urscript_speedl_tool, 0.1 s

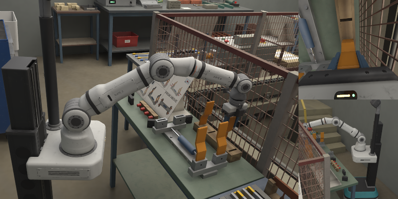R 442 687 1116, -2 100 3, 89 0 45, 45. Base. Camera 1657, 4 46 89, 100 -9 0

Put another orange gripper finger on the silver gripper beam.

speedl(in_tool([-0.002, -0.001, -0.017, 0.00, 0.00, 0.00]), a=5)
rq_move(174)
set_base([0.000, 0.000, 0.00])
